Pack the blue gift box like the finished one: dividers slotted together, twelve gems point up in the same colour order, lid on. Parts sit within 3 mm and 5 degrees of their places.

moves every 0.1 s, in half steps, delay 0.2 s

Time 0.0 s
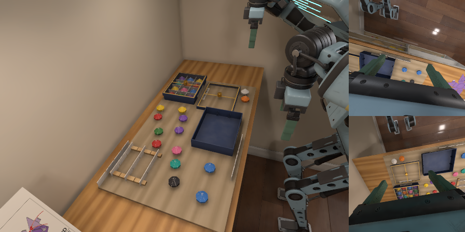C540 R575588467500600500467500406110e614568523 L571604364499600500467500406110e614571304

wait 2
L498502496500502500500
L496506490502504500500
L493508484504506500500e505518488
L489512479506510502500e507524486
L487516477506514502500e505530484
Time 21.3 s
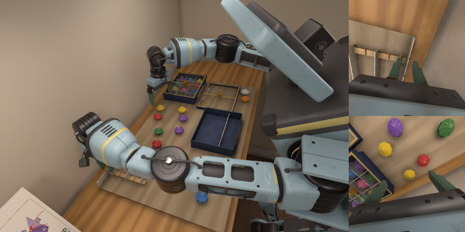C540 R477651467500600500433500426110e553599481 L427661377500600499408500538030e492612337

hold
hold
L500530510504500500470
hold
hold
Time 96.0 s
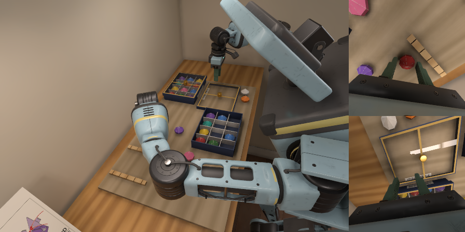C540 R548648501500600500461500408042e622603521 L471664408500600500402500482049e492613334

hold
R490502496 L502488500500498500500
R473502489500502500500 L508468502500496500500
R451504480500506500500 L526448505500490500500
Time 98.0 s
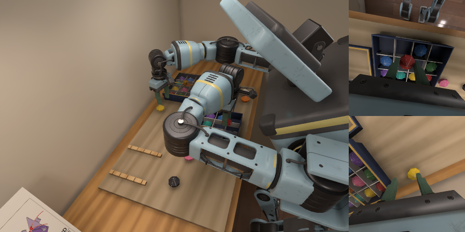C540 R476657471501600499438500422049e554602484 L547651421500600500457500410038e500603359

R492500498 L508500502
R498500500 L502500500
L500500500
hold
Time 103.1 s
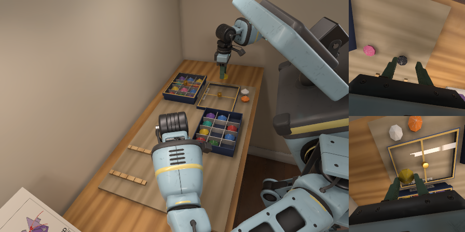C540 R560645499500600499461500408038e632601520 L500646356500600500462500408049e513609282

hold
hold
hold
L504498500
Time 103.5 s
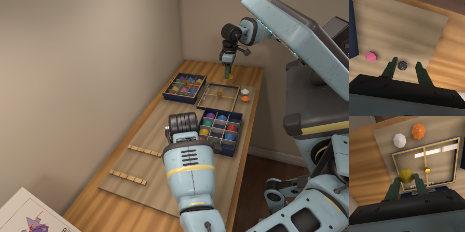C540 R561645499500600499462500408038e635601520 L501646355500600500462500407049e516609281

hold
hold
hold
hold
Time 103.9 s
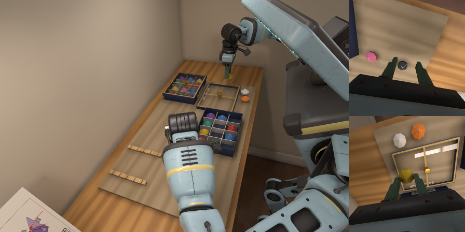C540 R561645499500600500462500408038e634601520 L501646355500600500462500407049e515609281

R499502484500494500500 L499502518
R496504464500488500500 L496504542500502500500
R493506440500478500500 L491508569
R494510420500472500500 L490512589500502500500
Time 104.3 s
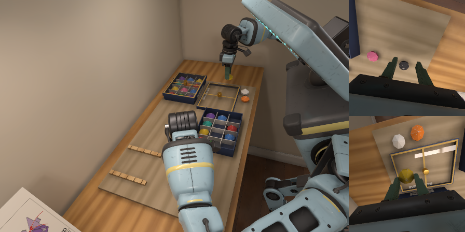C540 R561645495500600500466500406038e633601520 L501647360500600500461500408049e513609285

R494512410500468500500 L489514599500504500500
R491510408500466500500e447488491 L489514601e477498599
R491510406500466500500e443484487 L489512603500504502500e485496595
R493512408500468500500e439488485 L489512601e491498595
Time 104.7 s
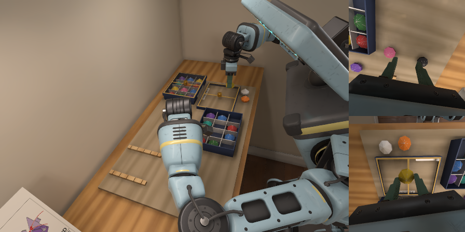C540 R560647479500600500486500401038e626601519 L499649378501600500460500408049e508610300

R493512408498468500500e433490479 L489512601502504502500
R491510408498468500500 L489512601
R491510408500466500500 L489514603500504500500
R492512410500468500500 L489514601500504500500
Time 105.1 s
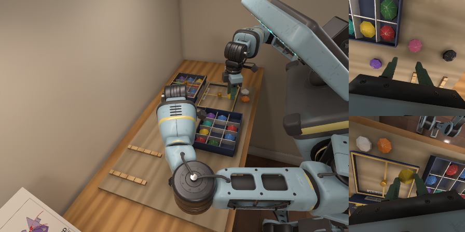C540 R558650458500600500511500401038e612597515 L497652400500600500457500410049e506609322

R492510420498472500500 L490510589502504502500
R495508434498476500500e446492467 L490508577
R498506454500484502500 L493506554
R499504472500490502500 L496504532
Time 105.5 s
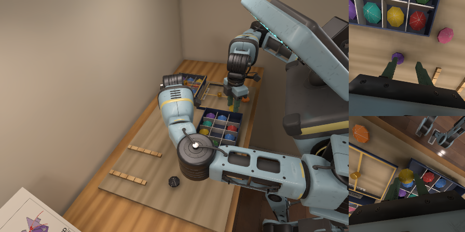C540 R556652438500600500536500407038e593596506 L494655423501600500455500411049e510610348

R499502488 L497502514
hold
hold
R500500500
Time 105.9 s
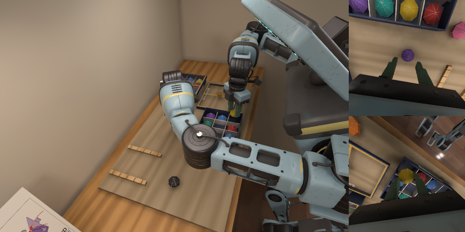C540 R556653434500600500540501408038e589596503 L494655427500600500455500411049e512610353

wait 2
R502510500 L500508500
R504520498 L502520498
R504528498 L502530498
R502530500 L500534498e498508498
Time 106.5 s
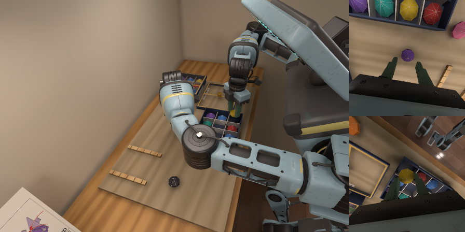C540 R556653434500600500540500408038e589596504 L494656427500600500455500411049e512610353

R500524500 L500528500e500510496
R500516500 L502518500e500510498
hold
hold
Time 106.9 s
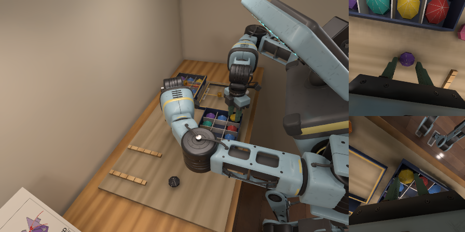C540 R557659434500600500540500408038e589600504 L494662427500600500455500411049e512613352

R500500500
hold
R500500500500500498504 L500500500500500500488
hold
hold
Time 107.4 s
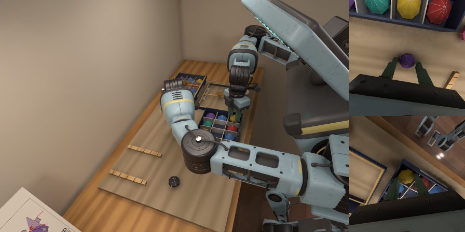C540 R556660434500600500540500408038e589600504 L494664427500600500455500411049e512614352

hold
R500498500 L500496500
R500484500 L504478498500502500500
R502468502 L512458491500506500500
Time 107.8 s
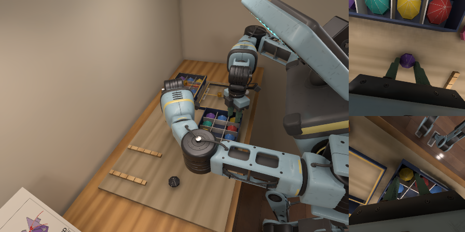C540 R557660434500600500540500408042e589600504 L494663427500600500455500411038e512614352

R509470514500504502500 L533442478500514500500
R517482527500510500500 L556436465500524500500
R531494553500518500500 L574452454500532500500e484478451
R544500574500526500500e589504550 L584474448498536498500e485488449
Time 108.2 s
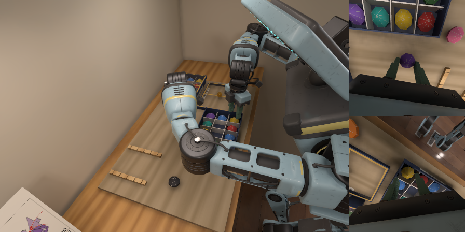C540 R558655436500600500538500407042e591598505 L499653424500600500448500415038e511610349

R550504584500530500500e606506547 L587490446498538498500e490500456
R550504586500532500500 L589498446500538498500e490508456
R550508586500530498500 L589510444500538498500e492510462
R550506584500530500500 L585510446498538498500
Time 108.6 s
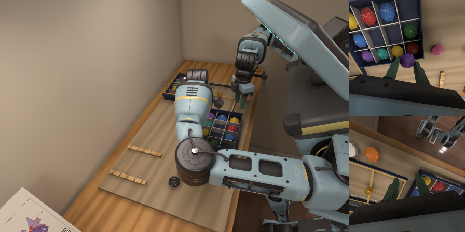C540 R567655452500600500518500402042e609599514 L517648413499600500427500432038e508607338

R546506574502526500500 L580508450498534498500
R539506562502522498500 L570510457500530498500
R524504545500516500500 L549508470500522498500
R513502527500510500500 L529506481498512498500
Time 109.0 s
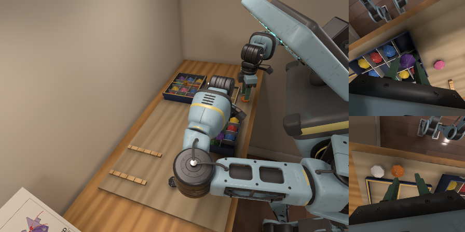C540 R578656470500600500497500400042e634604520 L535650401499600500411499454038e506609332

R507500512 L514502491498506498500
hold
R500500500
hold
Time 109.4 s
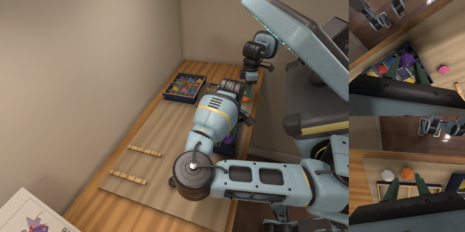C540 R581657475500600500491500400042e643606520 L541651398500600500407500462038e506610330

hold
R498510500500502500507 L500512500
R498520500 L500522500500498500500
R498530498 L500530500
R496534498 L502532502
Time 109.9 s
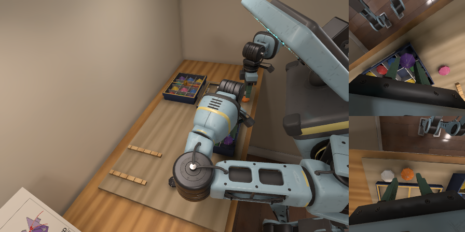C540 R581659475500600500490500401049e643607520 L541653398500600500408500461038e506612330

R498528498 L502526500
R500518500 L500516500
R500508500
hold
